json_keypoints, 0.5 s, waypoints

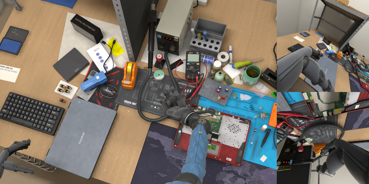R 454 -549 147, 98 -3 21, 20 50 -84, 21, tips 17 20 123, 26 72 125, 6 44 75, -13 41 67. L 428 47 261, -21 -83 -52, -98 14 17, 96, tips 17 13 122, 29 -106 124, 6 -107 125, -18 -107 121. Camera -42 -322 1561, 36 -7 -93, -44 -89 -10
{"right": {"points": [336.9, -544.3, 122.0, 450.1, -558.8, 164.3, 458.2, -538.2, 129.8], "thumb": [16.7, 20.4, 123.5], "index": [25.8, 72.0, 124.7], "middle": [5.6, 43.8, 74.9], "ring": [-13.1, 40.6, 66.7]}, "left": {"points": [452.7, 147.0, 322.5, 371.1, 55.2, 270.8, 484.2, 39.3, 250.5], "thumb": [16.8, 12.6, 122.0], "index": [29.1, -105.9, 123.5], "middle": [5.6, -106.9, 124.6], "ring": [-18.0, -107.0, 121.0]}}

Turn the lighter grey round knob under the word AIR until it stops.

{"right": {"points": [335.2, -542.7, 123.2, 448.3, -557.9, 165.4, 456.5, -537.2, 131.5], "thumb": [17.1, 19.9, 123.7], "index": [25.9, 71.7, 125.0], "middle": [5.6, 44.0, 74.7], "ring": [-12.9, 39.8, 66.7]}, "left": {"points": [452.2, 147.6, 324.2, 370.5, 55.8, 272.5, 483.6, 39.9, 252.3]}}
